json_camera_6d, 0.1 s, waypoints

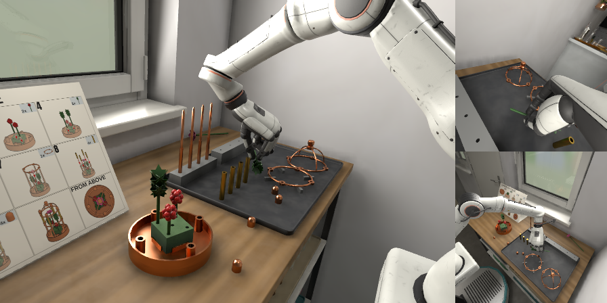R 89 11 992, -8 81 58, 99 14 -6, 0, tips 21 55 176, 23 76 178, 9 62 91, -14 58 81, -31 59 73. Base. Camera 412, 11 -93 -36
{"arm": {"position": [0.089, 0.011, 0.992], "rotation": [0.126, -0.569, 0.812, 0.989, 0.140, -0.056], "gripper": 0.000, "thumb": [0.021, 0.055, 0.176], "index": [0.023, 0.076, 0.178], "middle": [0.009, 0.062, 0.091], "ring": [-0.014, 0.058, 0.081], "little": [-0.031, 0.059, 0.073]}, "base": [0.000, 0.000, 0.000]}

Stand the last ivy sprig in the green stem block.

{"arm": {"position": [0.094, 0.015, 0.983], "rotation": [0.124, -0.562, 0.818, 0.989, 0.134, -0.059], "gripper": 0.001, "thumb": [0.023, 0.066, 0.172], "index": [0.026, 0.064, 0.173], "middle": [0.009, 0.063, 0.089], "ring": [-0.014, 0.060, 0.080], "little": [-0.031, 0.060, 0.072]}, "base": [0.000, 0.000, 0.000]}
